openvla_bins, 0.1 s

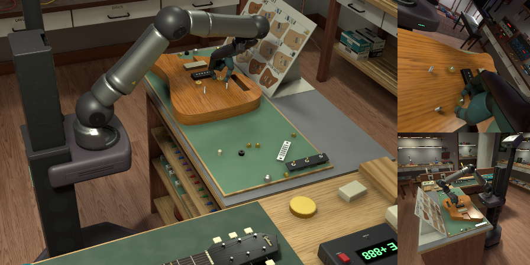R 76 -196 1832, -3 81 58, -94 -23 26, 14, tips 15 27 124, 15 67 125, 6 43 74, -10 40 66, -22 39 59. Base. Camera 1831, 2 -81 -58

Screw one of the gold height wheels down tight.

128 128 128 128 128 128 20 128 130 128 128 127 128 128 128 128 128 128 128 128 128 128 128 128 128
